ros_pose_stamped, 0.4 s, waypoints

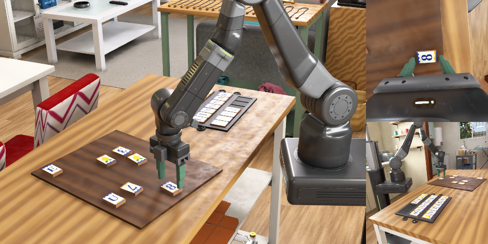R 493 117 44, -1 0 -100, -76 65 1, 64. Camera 353 1395 834, 7 -90 -43, -100 -7 -2
pose: {position: {x: 0.4931, y: 0.1167, z: 0.0439}, orientation: {x: 0.420, y: -0.908, z: -0.002, w: 0.003}}
gripper: {position: 0.0636}

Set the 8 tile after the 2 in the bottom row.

pose: {position: {x: 0.4936, y: 0.1170, z: 0.0233}, orientation: {x: 0.419, y: -0.908, z: 0.000, w: 0.000}}
gripper: {position: 0.0631}
